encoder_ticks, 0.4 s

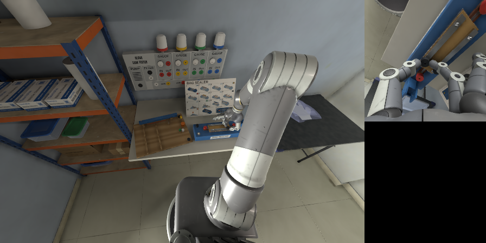R joints 18 33 -2 109 -9 44 -74, 548 -170 950, 1 0 -100, 74 67 1, 19, tips 0 -23 175, 30 115 165, 0 20 178, -30 115 165. Torso joints 822. Base. Camera 15 158 1684, 61 1 -79, 2 -100 0
2252,2419,2029,3293,1942,2548,1200,19,0,-23,175,30,115,165,0,20,178,-30,115,165,822,0,0,2048

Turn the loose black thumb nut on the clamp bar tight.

2240,2419,2015,3293,1952,2547,1252,27,0,-27,175,30,117,163,0,23,177,-30,117,164,822,0,0,2048
